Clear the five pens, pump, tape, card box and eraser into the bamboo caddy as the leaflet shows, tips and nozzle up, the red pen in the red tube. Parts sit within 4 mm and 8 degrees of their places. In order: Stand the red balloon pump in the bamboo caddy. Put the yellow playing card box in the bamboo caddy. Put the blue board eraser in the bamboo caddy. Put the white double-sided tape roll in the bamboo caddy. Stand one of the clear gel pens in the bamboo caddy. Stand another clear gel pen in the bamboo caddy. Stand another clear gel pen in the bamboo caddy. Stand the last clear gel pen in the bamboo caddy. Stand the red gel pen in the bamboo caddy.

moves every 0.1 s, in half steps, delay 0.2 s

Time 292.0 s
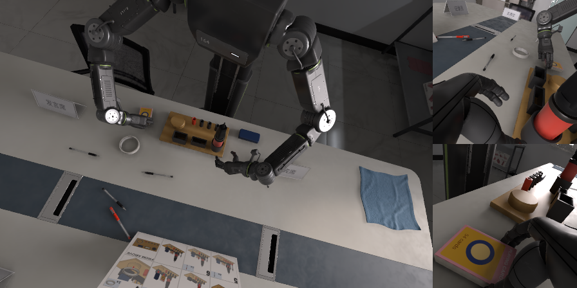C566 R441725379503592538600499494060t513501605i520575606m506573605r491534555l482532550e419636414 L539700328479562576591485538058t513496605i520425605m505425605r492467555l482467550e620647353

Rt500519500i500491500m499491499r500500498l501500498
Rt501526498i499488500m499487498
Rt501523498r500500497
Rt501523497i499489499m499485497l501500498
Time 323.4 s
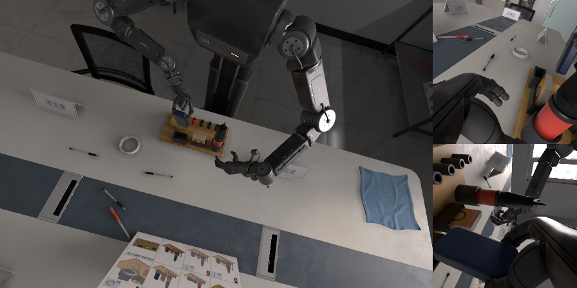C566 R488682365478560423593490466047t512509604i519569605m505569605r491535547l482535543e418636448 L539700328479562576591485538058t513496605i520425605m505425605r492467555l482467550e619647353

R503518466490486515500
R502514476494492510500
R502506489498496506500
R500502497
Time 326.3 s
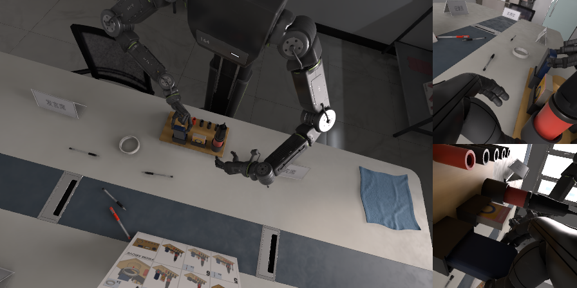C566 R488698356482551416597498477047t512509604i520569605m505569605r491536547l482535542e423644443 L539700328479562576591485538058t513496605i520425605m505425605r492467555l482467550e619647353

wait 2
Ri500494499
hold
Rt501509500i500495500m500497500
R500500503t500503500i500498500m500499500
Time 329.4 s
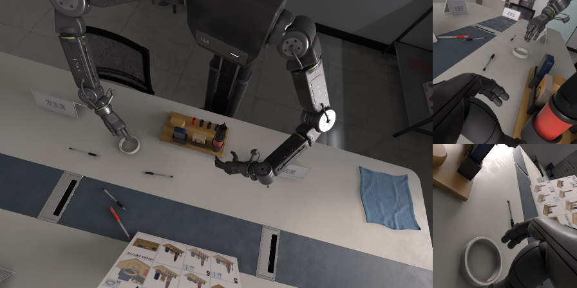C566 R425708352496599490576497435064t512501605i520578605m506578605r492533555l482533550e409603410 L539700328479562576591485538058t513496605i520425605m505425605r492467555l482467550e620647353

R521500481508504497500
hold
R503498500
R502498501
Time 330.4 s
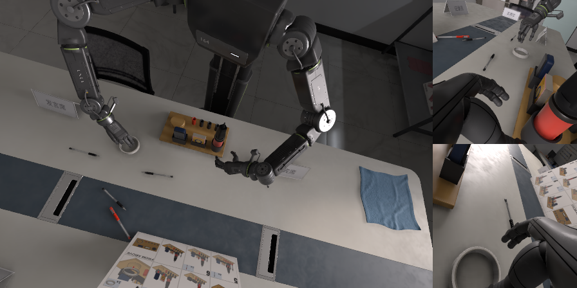C566 R429709346500600500573500431068t512499605i520580605m506579605r492533556l482533550e412604401 L539700328479562576591485538058t513496605i520425605m505425605r492467555l482467550e620647353

Rt499482488i498518489r498568521l491566520
Rt501490491i499509494m499513492r499554500l491564498
Rr501529491l497540482
Rr501513493l501513489
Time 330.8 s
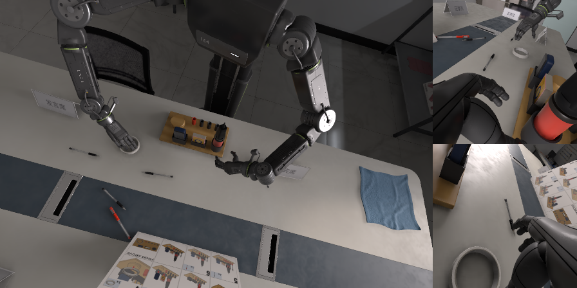C566 R429709346500600500573500431080t511471592i518608591m504607593r489591597l475579588e412604401 L539700328479562576591485538058t513496605i520425605m505425605r492467555l482467550e620647353

R502502501t500502502i500496503m500497503r501499502l503498502
R502520501t500508507i500491507m500491507r500492506l503494506
R502540504t500511509i500488509m500488509r500489508l502493507e507542501
R502554504i500498502m500496503r500496503l501499501e509560508
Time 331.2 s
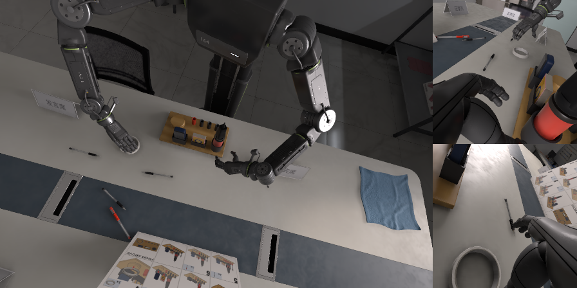C566 R429709346500600500573500431080t513470590i517608592m504609593r489607591l475601575e412604401 L539700328479562576591485538058t513496605i520425605m505425605r492467555l482467550e620647353

R502558504t500501500i500499500m500500499r500497502l500499501e512566508
R502552504t500495496i500497502m500498502l500499501e513560506
R500542503t500499499m500496503r500498501e513550506
R500534503t500502501
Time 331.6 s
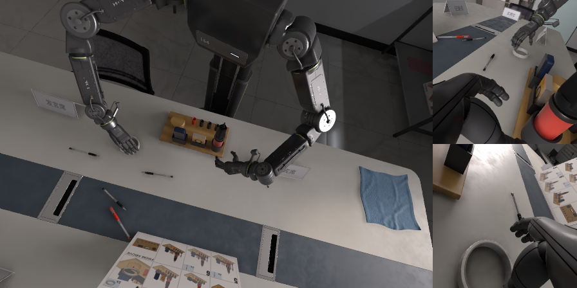C566 R430719346500600501573500431080t513478597i518602596m504602597r489600596l476597579e414613402 L539700328479562576591485538058t513496605i520425605m505425605r492467555l482467550e620647353

R500528503
Rt500504502
R502506501i500498501m500499501
Rt500502501i500497501m500498501
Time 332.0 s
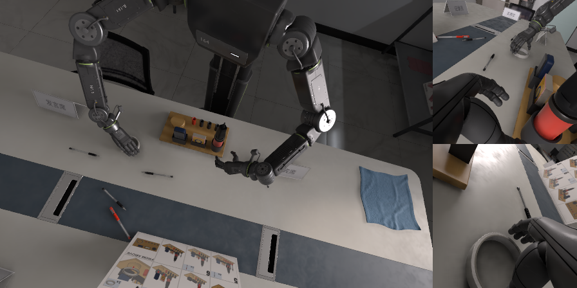C566 R430725347500600501573500431080t513479597i517597600m504598601r489598597l476596580e416620402 L539700328479562576591485538058t513496605i520425605m505425605r492467555l482467550e620647353

R502500501t500501501i501500500m500499500
Rt501500500i500501499
Rt500501501i500499501m500497502r500498502l500498501
Rt500504503i500496503m500496503r500496503l500496503
Rm500495503r500495503l500496503
Rt500504502i500493503m500495502r500494503l500495504
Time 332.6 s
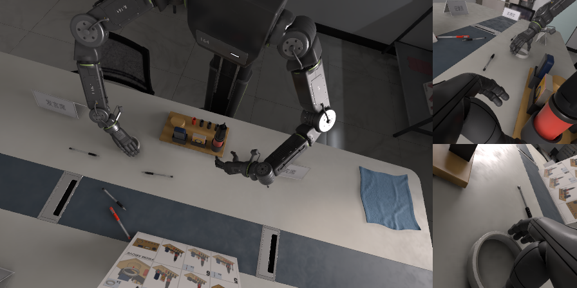C566 R430726346500600500573500431080t513482599i518596600m504596601r489598598l477595581e416621402 L539700328479562576591485538058t513496605i520425605m505425605r492467555l482467550e620647353

Rt500507503i500492503m500494502r500494502
Rt500507503r500495502l500495503
Ri500497501m500496500r500496501l500496503
Rt500501500i500503499m500495500r500494500
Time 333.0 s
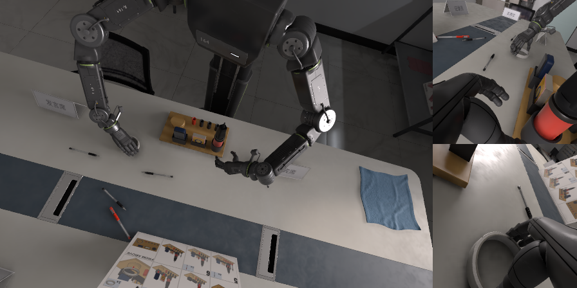C566 R430726346500600500573500431080t513486602i518589604m504590605r489591601l476589585e416621402 L539700328479562576591485538058t513496605i520425605m505425605r492467555l482467550e620647353

Rt500504501i500501499m500499500r500496500l500497502
Rt500506502i500499500
hold
Rt500507502i500496501m500495500r500497500l500498501
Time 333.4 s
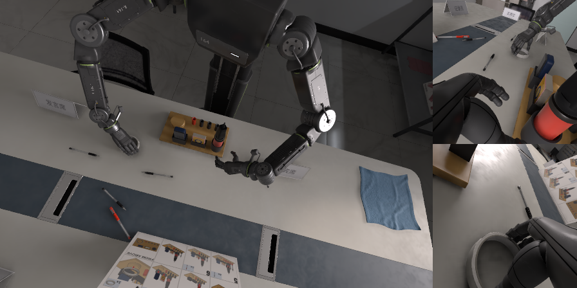C566 R430726346500600500573500431080t513488603i518590604m504587605r490584602l477584588e416621402 L539700328479562576591485538058t513496605i520425605m505425605r492467555l482467550e620647353

Ri500496502
hold
Rr500499500
hold
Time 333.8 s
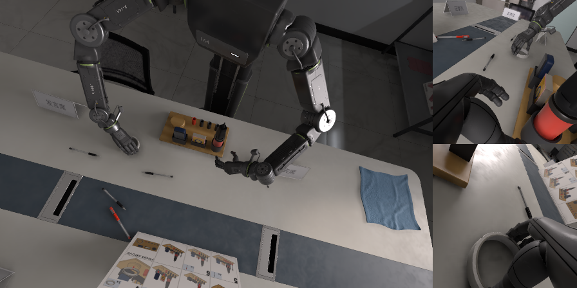C566 R430726346500600500573500431080t513490603i518588604m504587605r489583602l476582589e416621402 L539700328479562576591485538058t513496605i520425605m505425605r492467555l482467550e620647353

R500496503
R500486503
R503472503e488482511
R517466514500494500500
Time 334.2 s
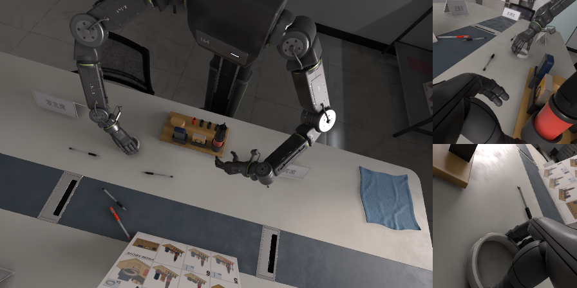C566 R430725346500600500573500431080t513490603i518588605m504586605r489582602l476582589e416621402 L539700328479562576591485538058t513496605i520425605m505425605r492467555l482467550e620647353

R536466531500484500500
R561470552500474500500
R577474567501464498500e483472520
R589478574501460498500e487474515
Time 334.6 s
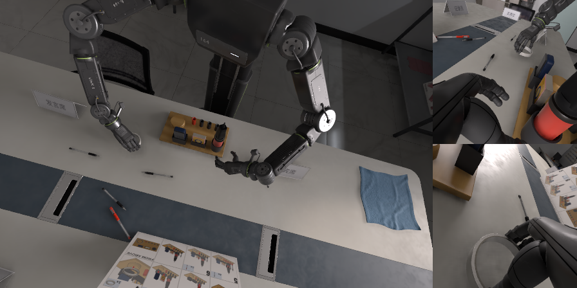C566 R434720350500600500576500435080t513490603i518587605m504586605r489582602l476582589e413616405 L539700328479562576591485538058t513496605i520425605m505425605r492467555l482467550e620647353

R594480578501458498500e493476502
R594478578500458497500t499506502i500499501m500497501r500499500
R594480578501456498500
R596482572501458498500
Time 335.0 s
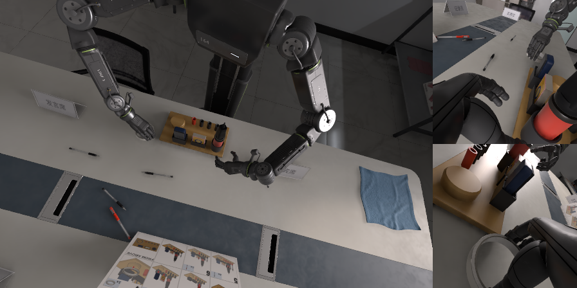C566 R449716363500600500590500456080t513490603i518587605m504586605r489582602l476582589e411611408 L539700328479562576591485538058t513496605i520425605m505425605r492467555l482467550e620647353

R597484565500458500500e513490464
R592486550500462500500e517500462
R585490536501466498500e520508462
R571492522501472498500e524508457
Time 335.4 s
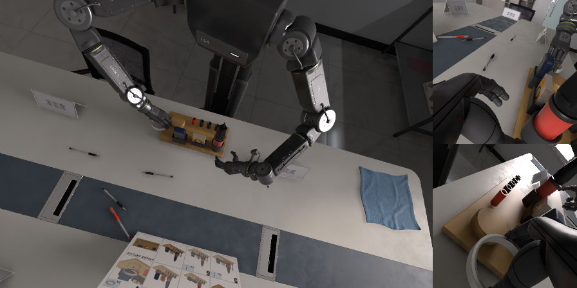C566 R466713375500600500598500480080t512490603i518587605m503586605r489582602l476582589e412607403 L539700328479562576591485538058t513496605i520425605m505425605r492467555l482467550e620647353

R562496514501478498500e524510460
R552498508500482500500e523510464
R543498505500486500500
R527498502
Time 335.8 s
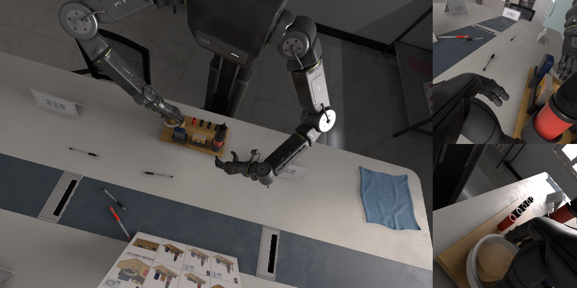C566 R479712379500600500600500497080t512490603i518587605m503586605r489582602l476582589e416608396 L539700328479562576591485538058t513496605i520425605m505425605r492467555l482467550e619647353

hold
R503500503498498499500
R500500503
hold
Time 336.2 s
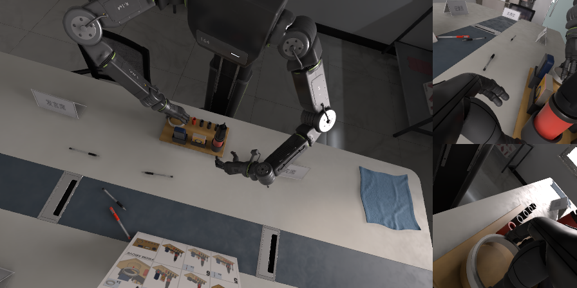C566 R483712379500600500600500502080t512490603i518587605m503586605r489582602l476582589e419608391 L539700328479562576591485538058t513496605i520425605m505425605r492467555l482467550e619647353

R502500501501500498500
R500504503507500498500
R500508503511500496500
R499510504512500495500
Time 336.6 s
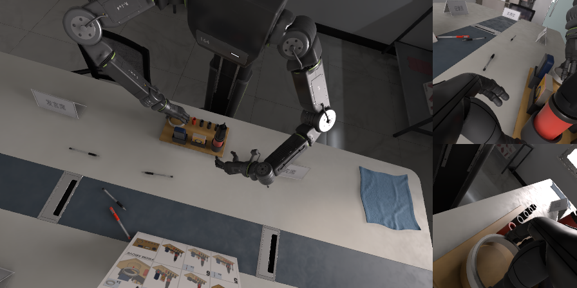C566 R483712379501600501600499502080t512490603i518587605m503586605r489582602l476582589e418609391 L539700328479562576591485538058t513496605i520425605m505425605r492467555l482467550e619647353

R499510504510500495500e492532528
R499506504
R497502503504500498500
hold
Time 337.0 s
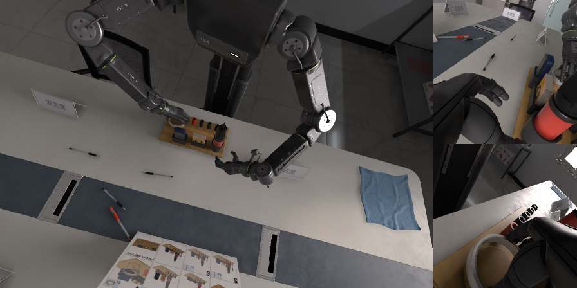C566 R483714379503600508600496502080t512490603i518587605m503586605r489582602l476582589e417614395 L539700328479562576591485538058t513496605i520425605m505425605r492467555l482467550e619647353

hold
R502500501t501506502i499499500m500498500r500499500
R502500501497500500500
R502504504492500503500
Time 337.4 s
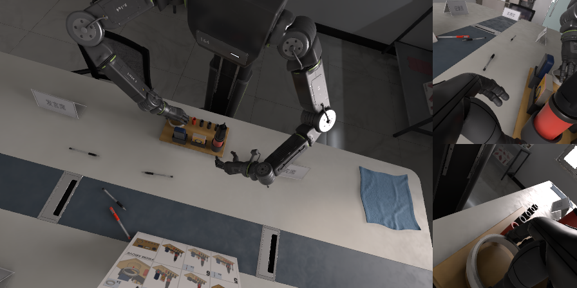C566 R483714379504600509600496502080t512490603i518587605m503586605r489582602l476582589e417615397 L539700328479562576591485538058t513496605i520425605m505425605r492467555l482467550e620647353

R502504504486500507500e505492488
R502506504486500507500
R503506503488500505500
R502508504e504502495
